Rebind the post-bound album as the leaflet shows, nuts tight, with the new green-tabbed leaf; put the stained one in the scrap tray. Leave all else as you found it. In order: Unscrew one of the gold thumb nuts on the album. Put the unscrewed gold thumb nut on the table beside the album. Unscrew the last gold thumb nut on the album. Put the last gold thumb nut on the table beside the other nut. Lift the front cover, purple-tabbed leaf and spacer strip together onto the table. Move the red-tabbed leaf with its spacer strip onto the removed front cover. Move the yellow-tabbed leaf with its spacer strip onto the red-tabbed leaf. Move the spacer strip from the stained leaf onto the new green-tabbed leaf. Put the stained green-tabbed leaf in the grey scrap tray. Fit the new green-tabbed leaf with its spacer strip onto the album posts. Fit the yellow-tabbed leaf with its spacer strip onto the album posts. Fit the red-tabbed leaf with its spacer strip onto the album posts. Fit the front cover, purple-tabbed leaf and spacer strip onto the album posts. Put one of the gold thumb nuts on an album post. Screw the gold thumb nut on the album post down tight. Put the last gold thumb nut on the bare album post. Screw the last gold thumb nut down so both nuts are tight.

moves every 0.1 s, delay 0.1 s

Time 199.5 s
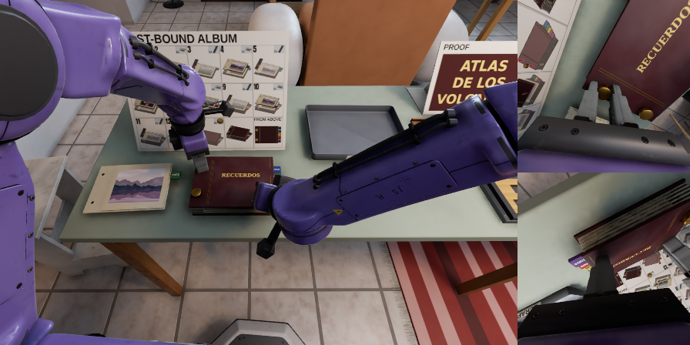C553 R501623329478576561405468506000e569520283 L461625350500600500534500406022e454517286 E504553

hold
hold
L499501500500504500500
L499501500500523500500
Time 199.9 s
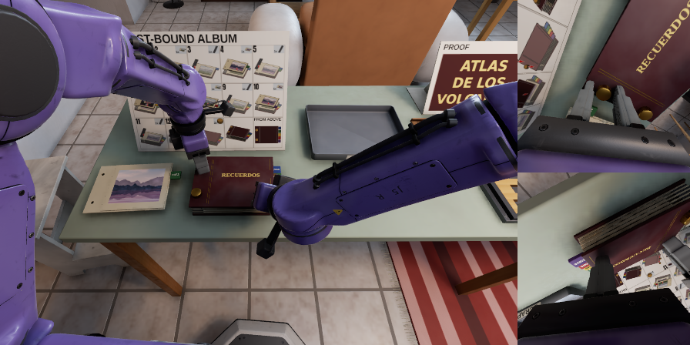C553 R501623329478576561405468506000e569520283 L462625351500600500534500406033e454517286 E504553

L499501500500545500500
L500500500500564500500
L500500500500573500500
L500500501500577500500
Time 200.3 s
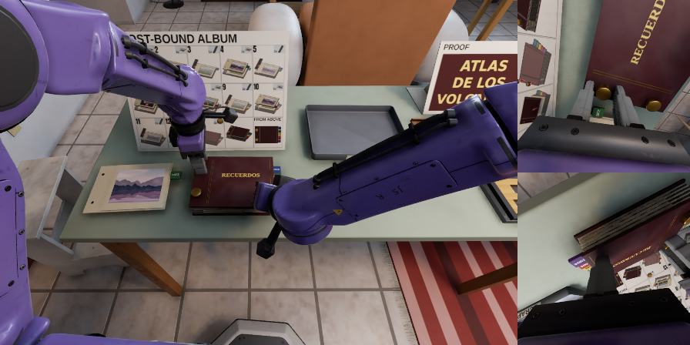C553 R501623329478576561405468506000e569520283 L461625350500600500501500400033e450517287 E504553

L500500501500578500500
L500500501500578500500e460506510
L500500501500578500500
L500500501500578500500
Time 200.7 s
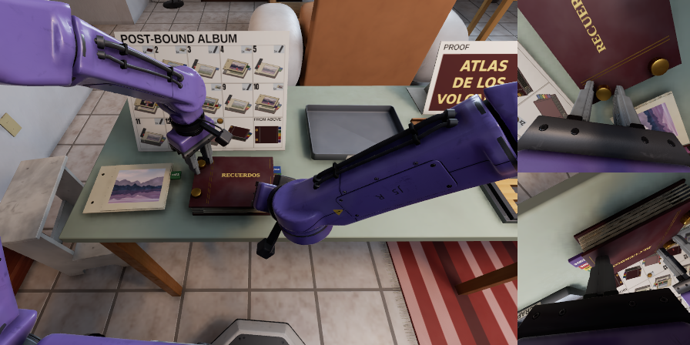C553 R501623329478576561405468506000e569520283 L462625350500600500429500430033e439517289 E504553

L500500501500578500500
L500500501500579500500e460515509
L500500500500579500500
L500500501500578500500
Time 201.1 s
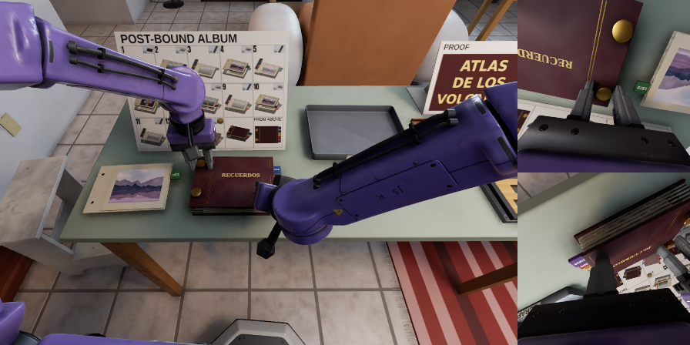C553 R501623329478576561405468505000e569520283 L462625350500600500400500504033e427520292 E504553

L500500501501578500500e464522509
L500500501501578500500
L500500501501578500500
L499500500500578501500e470525508
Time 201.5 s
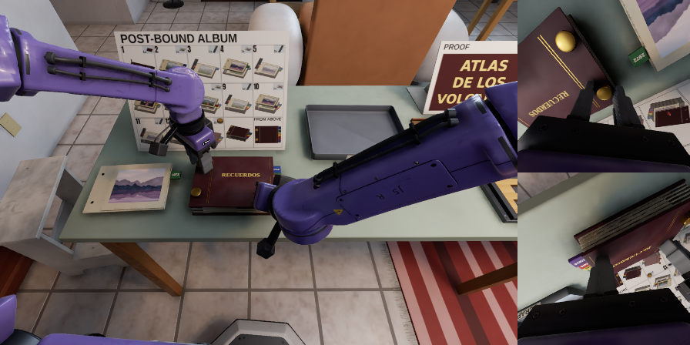C553 R501623329478576561405468505000e569520283 L462625350501600500435500576033e416526295 E504553

L499500500500578501500
L500500501500578501500
L500501501500579500500
L500501501500579500500e479527505
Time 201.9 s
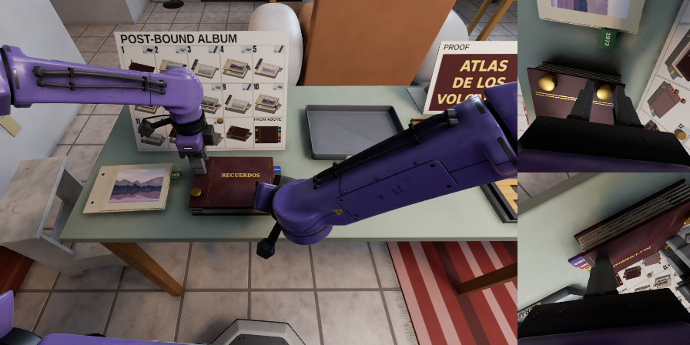C553 R501623329478576561405468505000e569520283 L462625350500600500510500599033e408534297 E504553

L500501501500579500500
L499500501500578500500
L499500501500578500500
L500500500500578500500e485525504
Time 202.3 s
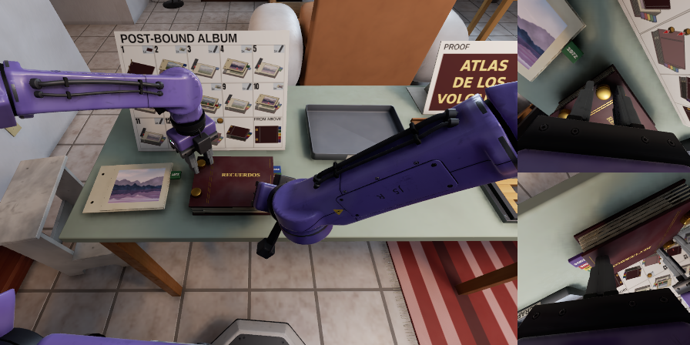C553 R501623329478576561405468505000e569520282 L462625351500600500580500560033e402541299 E504553

L500501500500576500500
L500500500500563500500
L499500501500547500500
L500499501500528500500
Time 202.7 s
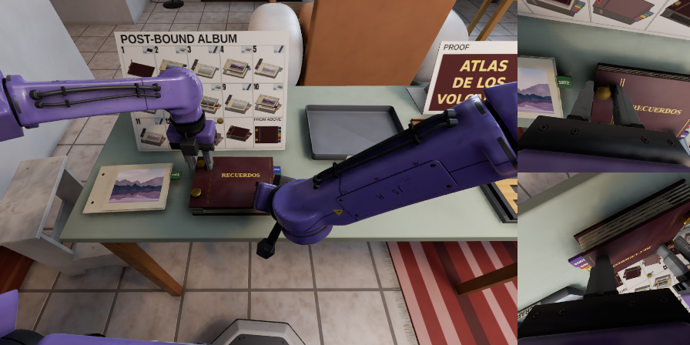C553 R501623329478576561405468505000e569520283 L462625350500600500599500487033e398548300 E504553

hold
hold
L500501500500502500480
hold
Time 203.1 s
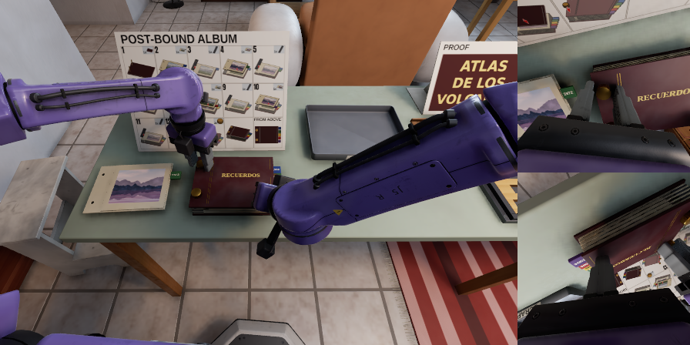C553 R501623329478576561405468505000e569520283 L462625351500600500593500463033e397550300 E504553

hold
hold
L500501500500496500500
L500501500500476500500
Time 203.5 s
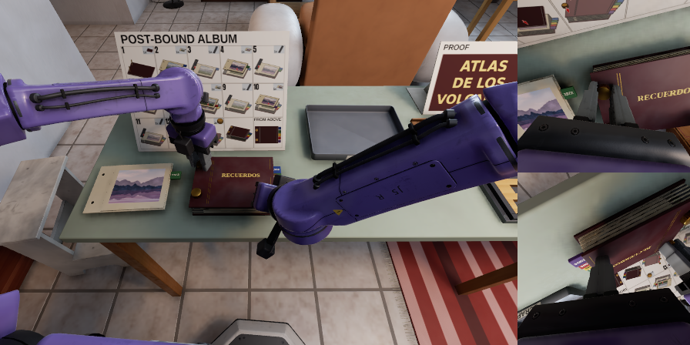C553 R501623329478576561405468506000e569520283 L462625351500600500593500463023e397550300 E504553

L500501500500454500500e505489498
L500501500500435499500
L500501500500425499500
L500501500500421499500e512478496
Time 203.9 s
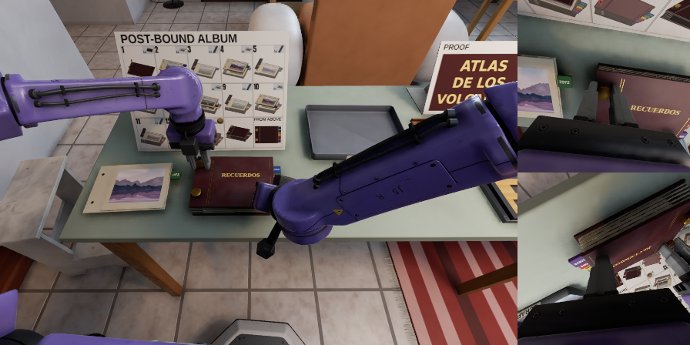C553 R501623329478576561405468505000e569520283 L461625351500600500600500506023e399547300 E504553

L500501500500420500500
L500501500500419500500
L500501500500419500500e518475495
L501501500500419499500
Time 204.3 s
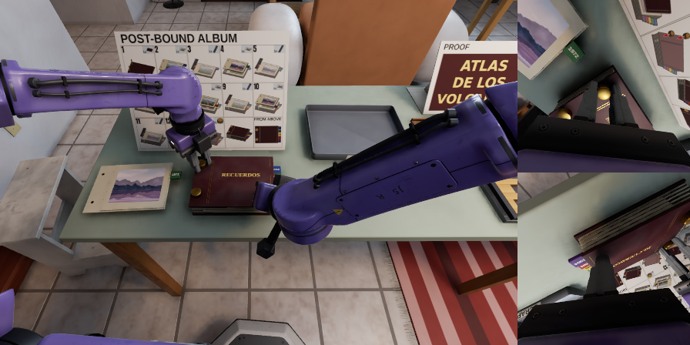C553 R501623329478576561405468506000e569520283 L461624351500600501563500577023e403540299 E504553

L501501500500419499500
L501501500500419499500e524475494
L501501500500419499500
L501501500500419500500
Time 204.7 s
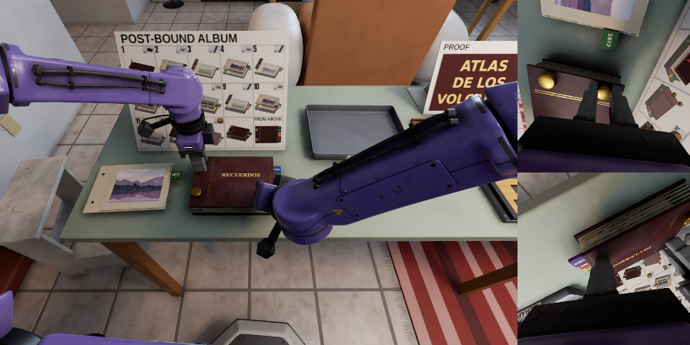C553 R501623329478576561405468506000e569520283 L462624351500600501485499599023e409532297 E504553

L501501501499419500500
L501501501499419500500e534478492
L501501501500419500500
L500501501500419500500
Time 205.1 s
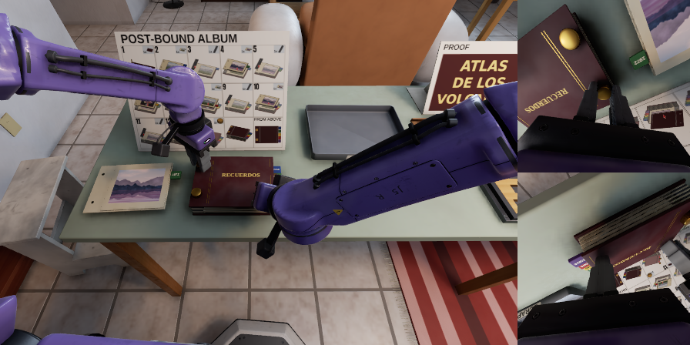C553 R501623329478576561405468506000e569520283 L461625351500600500416500555023e418525295 E504553

L500501501500419500500
L500501501500420500500e538486490
L500501501500420500500
L500501501500420500500
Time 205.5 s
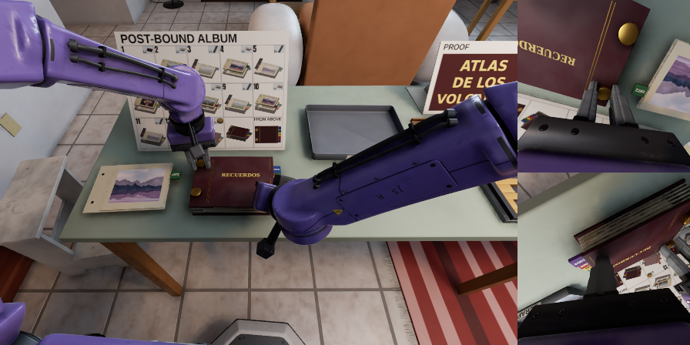C553 R501623329478576561405468506000e569520283 L461624350500600500403500474023e429519292 E504553

L500501501500419500500
L500501501500419500500
L500501501500419501500e539497491
L500501501500420501500
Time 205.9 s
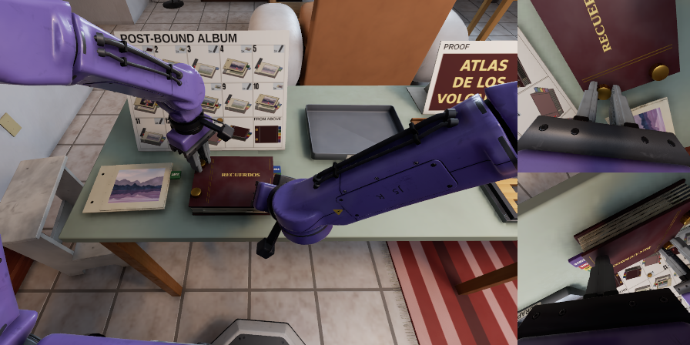C553 R501623329478576561405468506000e569520283 L462624350501600500454500411023e441517289 E504553

L500501501500423501500
L500501501500443500500
L500501501500465500500
hold
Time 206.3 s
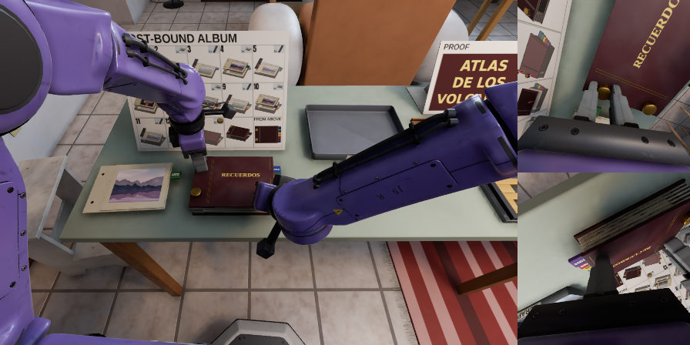C553 R501623329478576561405468506000e569520283 L462624351500600500526500404023e452517286 E504553

hold
hold
hold
L500501500500500500514
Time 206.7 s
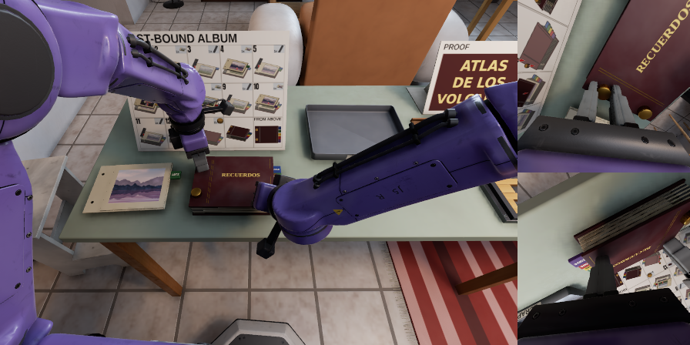C553 R501623329478576561405468506000e569520283 L462624351500600500534500406023e453517286 E504553

L500501500500500500510
hold
hold
L500500501500504500500
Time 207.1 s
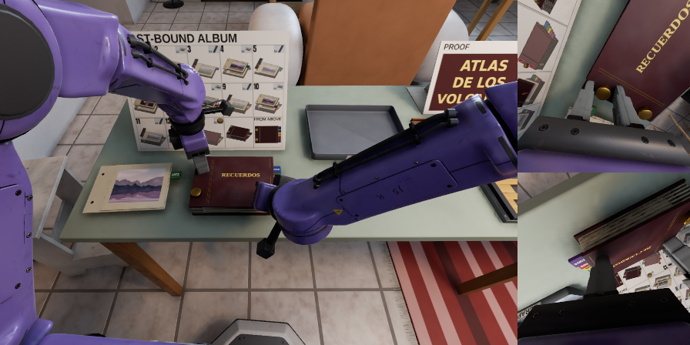C553 R501623329478576561405468506000e569520283 L462625350500600500534500406033e454517286 E504553

L500500501500523500500
L500501501500545501500
L499501501500564501500
L500501500500573500500
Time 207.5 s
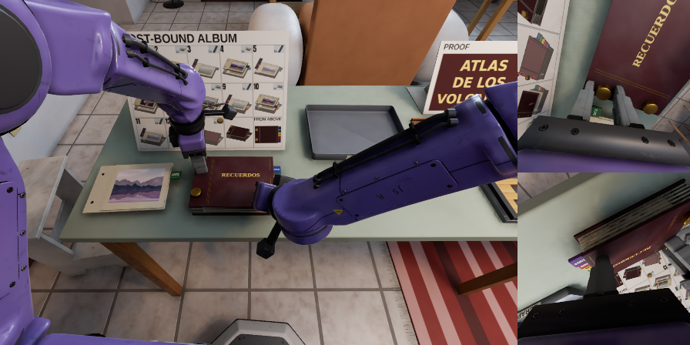C553 R501623329478576561405468506000e569520283 L462625350500600500510500401033e452517286 E504553

L500500501500577500500
L500500500500578500500e459503510
L500500501500579500500
L500500501500579500500
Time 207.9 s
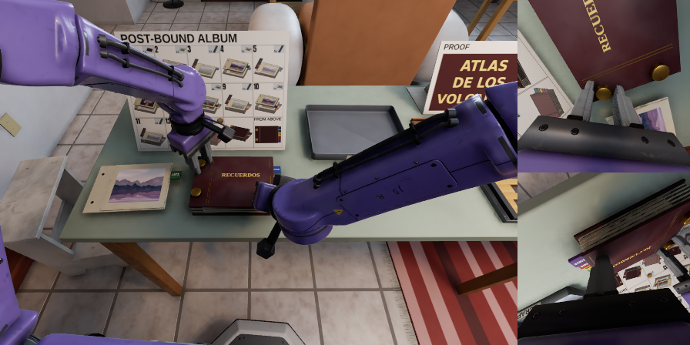C553 R501623329478576561405468505000e569520283 L462625350500600500436500423033e442517289 E504553

L500500501500578500500
L500500501500578500500
L500500501500578500500e461516509
L500501501500578500500
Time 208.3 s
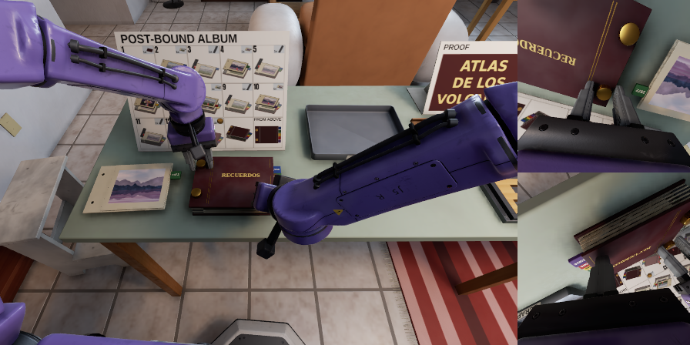C553 R501623329478576561405468505000e569520283 L462625350500600500400500494033e430519292 E504553

L499500501500578500500
L499500501501578500500e464522509
L500500501501578500500
L500501500501579500500
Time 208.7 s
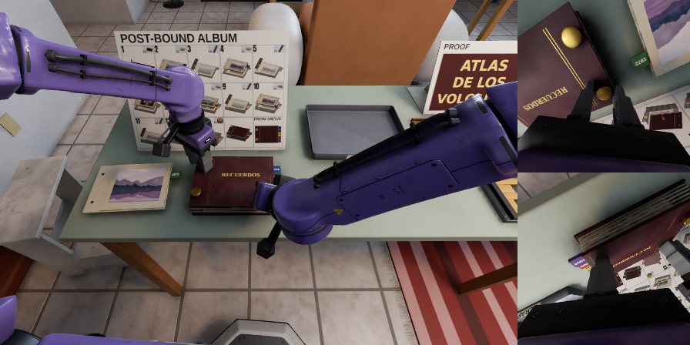C553 R501623329478576561405468505000e569520282 L462624350500600500427500568033e418525294 E504553

L500501501500579501500e471525508
L500500501500579501500
L500500501500578501500
L499500501500578500500e477527506
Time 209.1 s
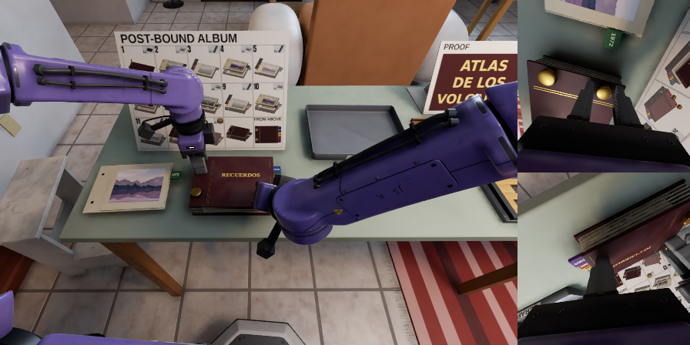C553 R501623329478576561405468505000e569520283 L462625350500600500500500600033e409532297 E504553

L499500500500578500500
L500500501500578500500
L500501501500578500500e483526505
L500501501500578500500
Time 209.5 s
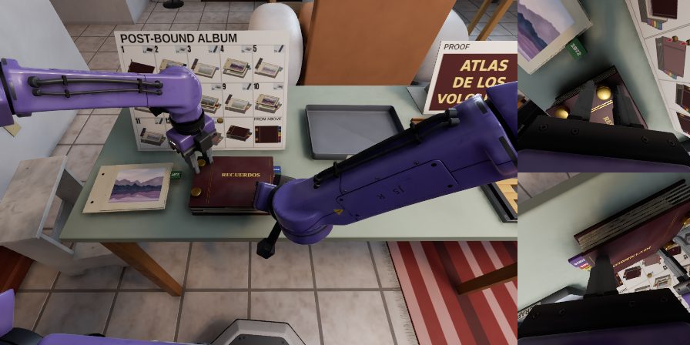C553 R501623329478576561405468505000e569520282 L462624350500600500573500569033e403539298 E504553

L500501500500579500500
L499500501500576500500
L500500500500563500500e490519502
L500499501500547500500
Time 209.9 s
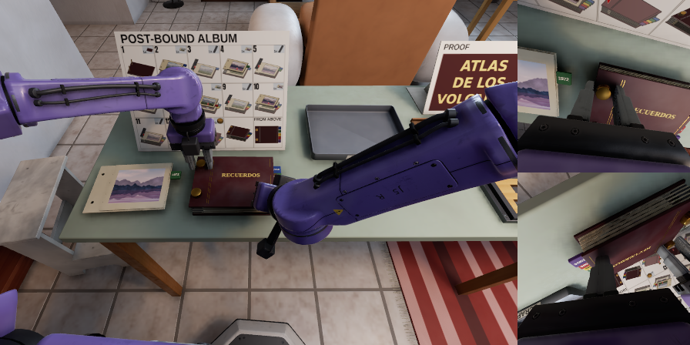C553 R501623329478576561405468505000e569520283 L462625350500600500600500495033e399547300 E504553

L500500500500528500500
hold
hold
L500500501500502500480
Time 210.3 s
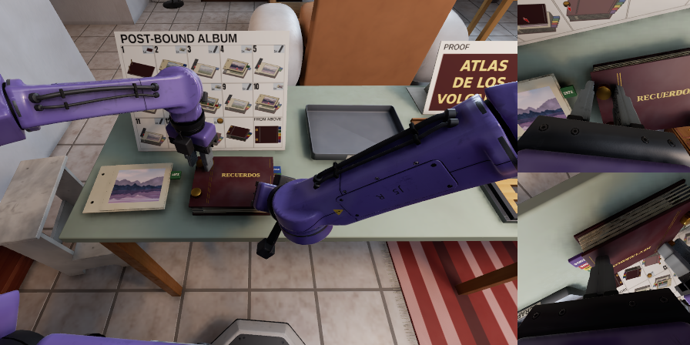C553 R501623329478576561405468505000e569520283 L462624350500600500593500464033e397550300 E504553

L500500501
hold
hold
L500500501500496500500
L500500501500476500500
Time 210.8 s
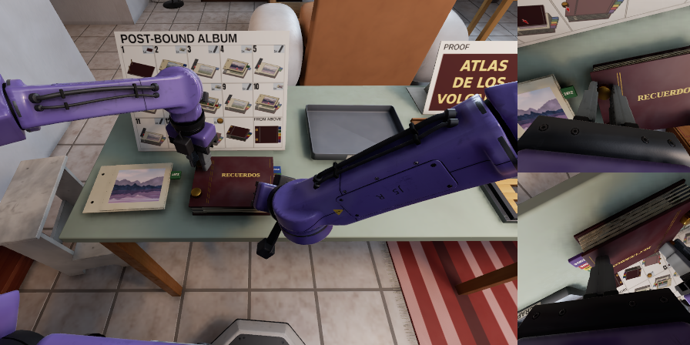C553 R501623329478576561405468505000e569520283 L462624350500600500593500463023e397550300 E504553

L500500501500454500500
L500500501500435500500e508482497
L500500501500425500500
L500500501500421499500
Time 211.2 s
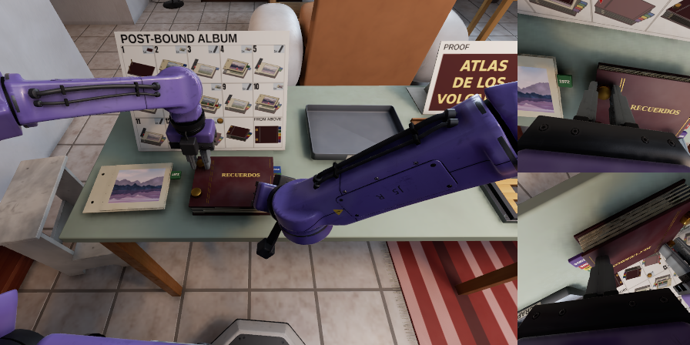C553 R501623329478576561405468505000e569520283 L462624351500600500600500506023e399547300 E504553

L500500501500420499500e512477495
L500500501500419500500
L500500501500419500500
L500500501500419500500e519475494
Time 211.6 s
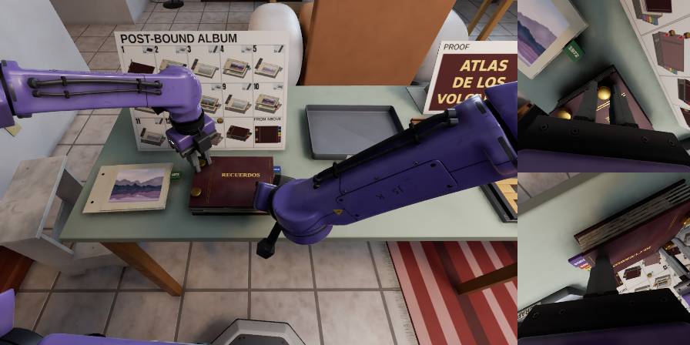C553 R501623329478576561405468506000e569520283 L462624351500600500563500578023e402540299 E504553

L500500501500419500500
L500500501500419500500
L500500501500419500500e526474493
L500500500500420500500
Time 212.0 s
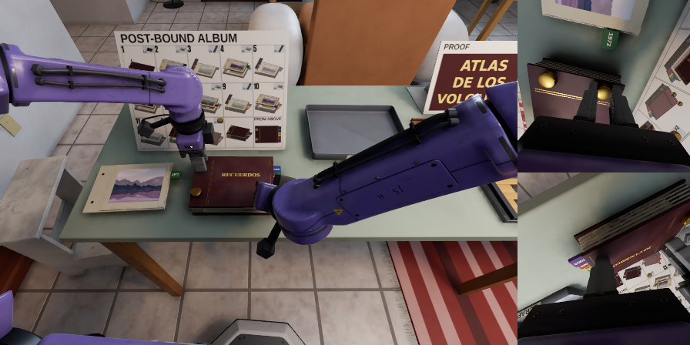C553 R501623329478576561405468506000e569520283 L462624351500600500484500599023e409532297 E504553

L500500500500420500500
L500500500500420500500
L500500500500419500500e535479491
L500500500500419500500
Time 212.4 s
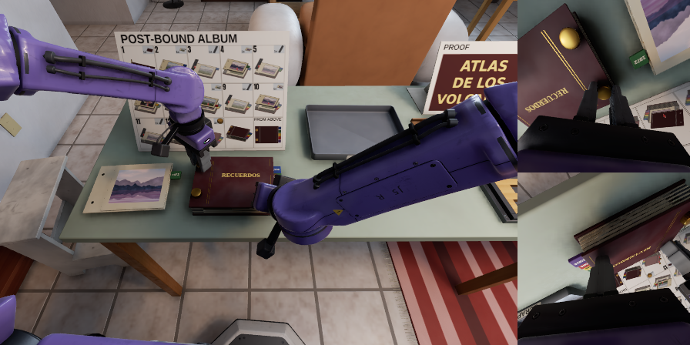C553 R501623329478576561405468506000e569520283 L462624351500600501416500555023e418525294 E504553

L500500500499419500500
L500501500499419500500
L500501500500419500500
L500501500500420500500e540490490
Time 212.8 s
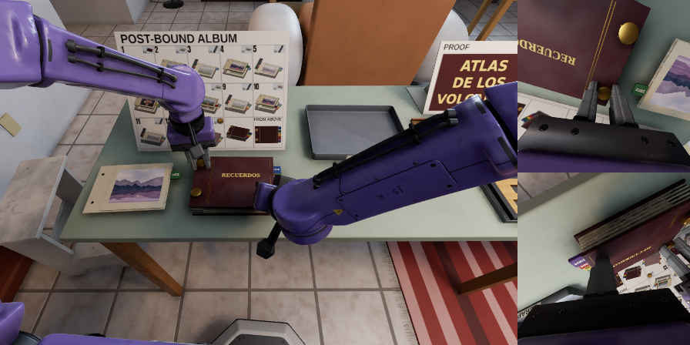C553 R501623329478576561405468506000e569520283 L462624351500600500403500474023e429519292 E504553

L500501500500420500500
L500501500500420500500
L500501500500420500500
L500501500500419500500
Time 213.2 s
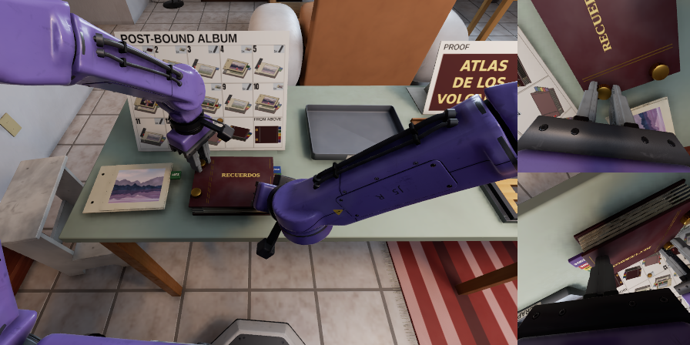C553 R501623329478576561405468506000e569520283 L461624351500600500454500411023e441517289 E504553

L500501501500423500500e535501492
L500501501500443500500
L500501501500466500500
hold
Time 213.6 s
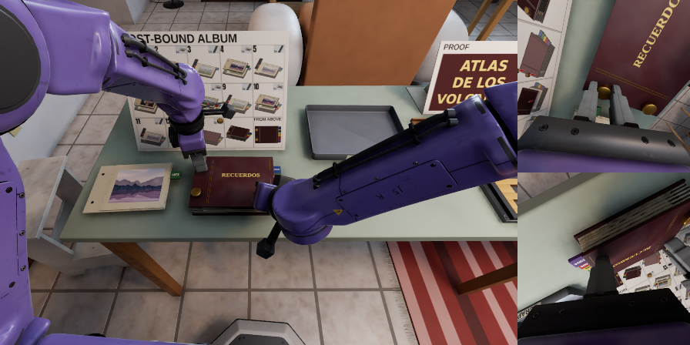C553 R501623329478576561405468506000e569520283 L461624351501600500527500404023e451517286 E504553

hold
hold
hold
L500501501500500500514
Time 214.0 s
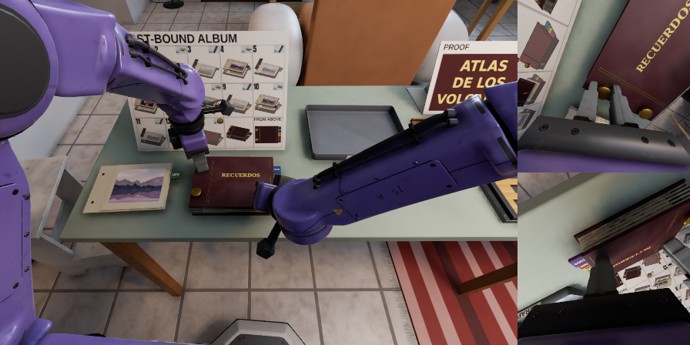C553 R501623329478576561405468506000e569520283 L461624351500600500534500406023e453517286 E504553

L500501501500500500510
hold
hold
L500500500500504500500
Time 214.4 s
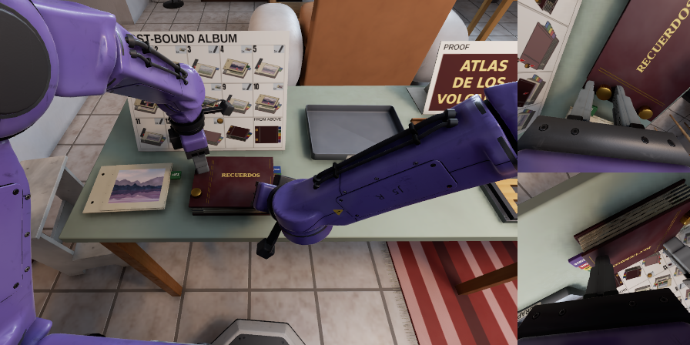C553 R501623329478576561405468506000e569520283 L461624351500600501534500406033e453517286 E504553

L500500500500523501500
L500500500500545501500
L500500500500563500500
L500500501500573500500
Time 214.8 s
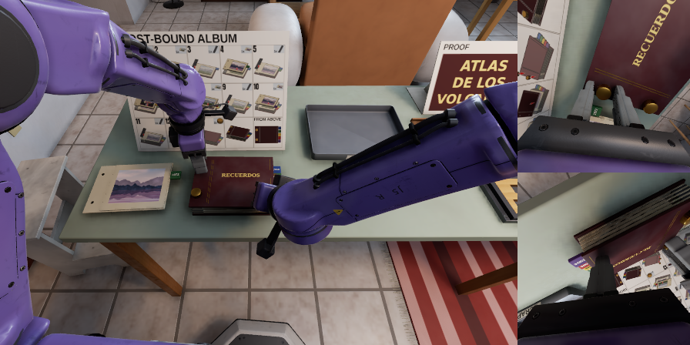C553 R501623329478576561405468506000e569520283 L461624350500600501510501400033e451516286 E504553

L500500501500576500500
L500501501500578500500e461504510
L500501501500578501500
L500500501500579500500
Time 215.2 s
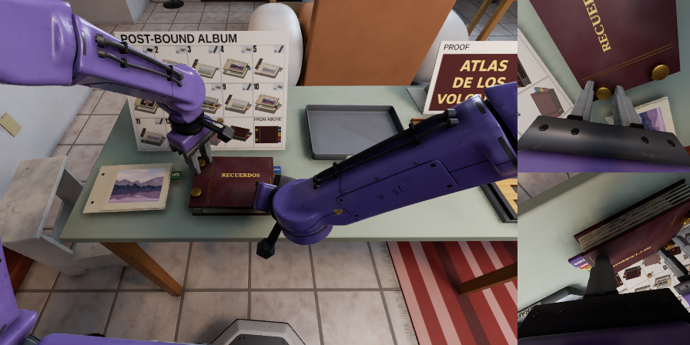C553 R501623329478576561405468505000e569520283 L462625350500600500436500423033e441517288 E504553

L500500501500578500500e459511510
L500500501500578500500
L500500501500578500500
L500500501500578501500e462519510
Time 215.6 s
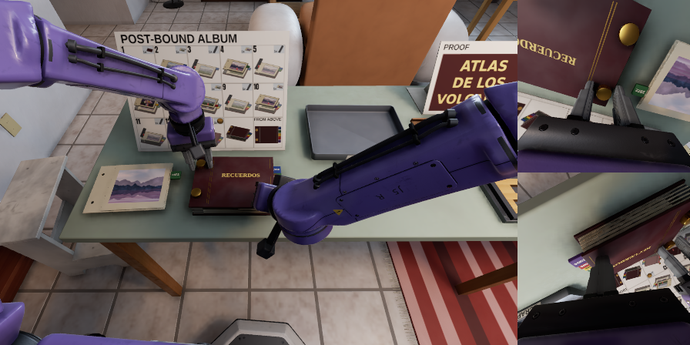C553 R501623329478576561405468505000e569520283 L462624350500600500400500493033e429519292 E504553

L500500501500578501500
L500501501500579500500
L500500501500579500500
L500500501500578500500e468525508
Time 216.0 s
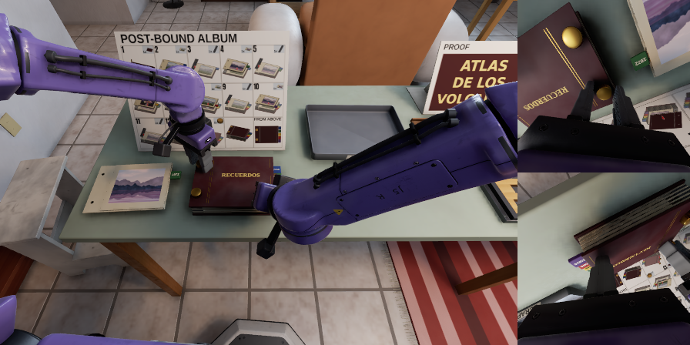C553 R501623329478576561405468505000e569520283 L462624350500600500427500568033e418525294 E504553

L500500501501578500500
L500501501500578500500
L499501501500578500500
L499501501500578500500e478526506
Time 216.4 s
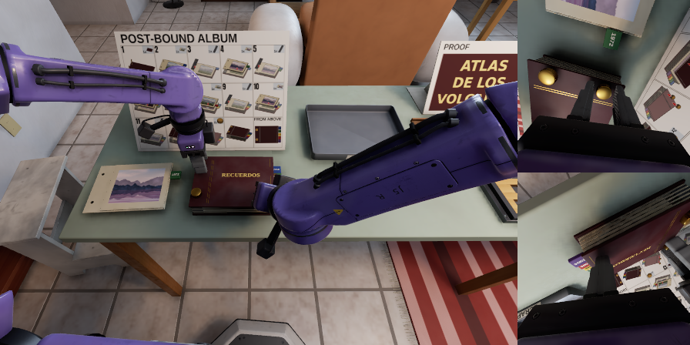C553 R501623329478576561405468505000e569520283 L462624350500600500500500600033e409532297 E504553

L500500501500578500500
L500500500501579500500
L500500500501579500500e482526504
L500500500500579500500
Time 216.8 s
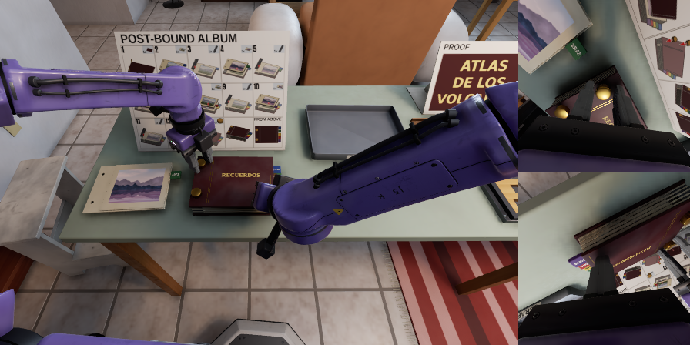C553 R501623329478576561405468505000e569520283 L462624350500600500573500569033e403540299 E504553

L500501501500578500500
L499501501500576500500
L500500501500563500500e490519502
L500499501500547500500
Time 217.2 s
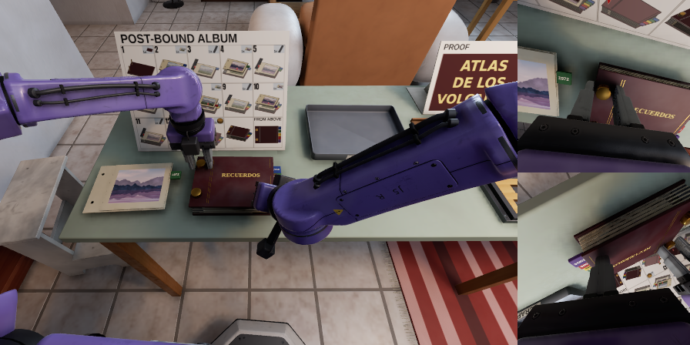C553 R501623329478576561405468505000e569520283 L462624351500600500600500495033e399547300 E504553

L500499500500528500500
hold
hold
L500500501500502500480
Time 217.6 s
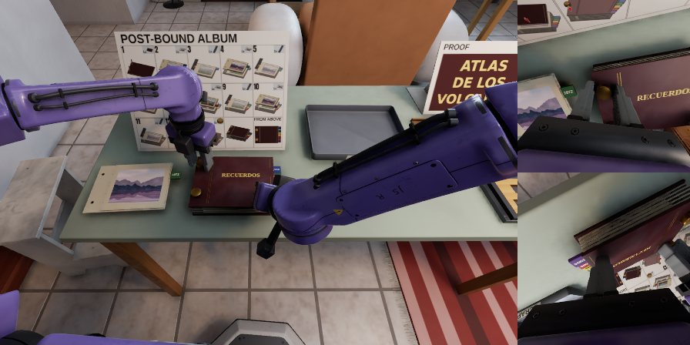C553 R501623329478576561405468505000e569520283 L462624350500600500593500464033e397550300 E504553

hold
L500501501500500500500
hold
L500501501500496500500
L500501501500477500500
